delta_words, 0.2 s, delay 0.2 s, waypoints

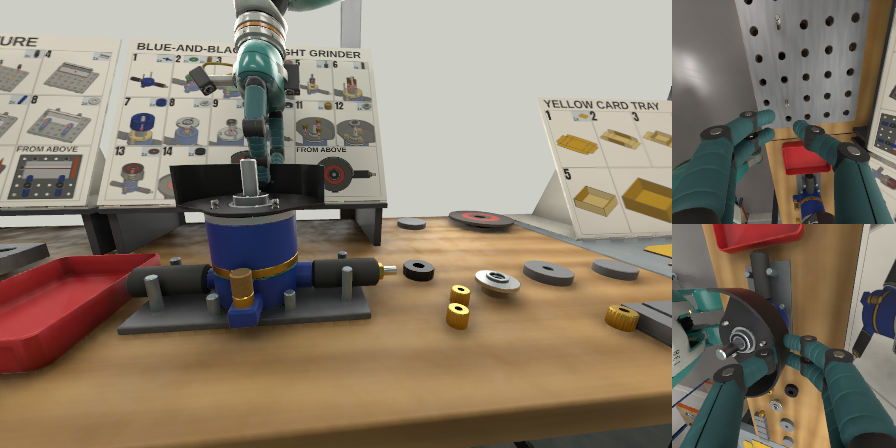R -87 22 294, 3 95 -32, -8 32 94, 0, tips 0 -7 145, 12 7 146, -12 7 146. L -479 -47 132, 0 100 0, 7 0 100, 19, tips 0 19 145, 12 -18 146, -12 -18 147. Base. Head -6 16. Camera 148, 0 27 96, 100 0 0

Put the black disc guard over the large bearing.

R right 1 near 1 tipaway 0 open 4t500495500i500504500m500504500 L up 1 near 1 close 1t500501500i500499500m500500500 B500500500
